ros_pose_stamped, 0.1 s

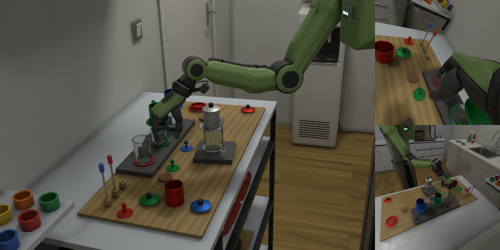R 636 -71 123, 0 0 -100, 97 23 0, 26, tips 15 20 125, 15 78 126, 6 44 74, -10 40 66. Base. Camera 673 1111 709, -8 -90 -42, -99 11 -6
pose: {position: {x: 0.6363, y: -0.0711, z: 0.1233}, orientation: {x: -0.619, y: -0.786, z: 0.002, w: 0.001}}
gripper: {position: 0.0257}
thumb: {thumb_x: 0.0151, thumb_y: 0.0201, thumb_z: 0.1246}
index: {index_x: 0.0149, index_y: 0.0777, index_z: 0.1255}
middle: {middle_x: 0.0063, middle_y: 0.0439, middle_z: 0.0738}
ring: {ring_x: -0.0099, ring_y: 0.0402, ring_z: 0.0655}
base: {forward: 0.0000, left: 0.0000, turn_left: 0.000}

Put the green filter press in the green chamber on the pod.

pose: {position: {x: 0.6309, y: -0.0690, z: 0.0932}, orientation: {x: -0.619, y: -0.786, z: 0.002, w: 0.001}}
gripper: {position: 0.0193}
thumb: {thumb_x: 0.0151, thumb_y: 0.0241, thumb_z: 0.1246}
index: {index_x: 0.0149, index_y: 0.0727, index_z: 0.1255}
middle: {middle_x: 0.0063, middle_y: 0.0428, middle_z: 0.0743}
ring: {ring_x: -0.0099, ring_y: 0.0402, ring_z: 0.0668}
base: {forward: -0.0003, left: 0.0000, turn_left: 0.000}
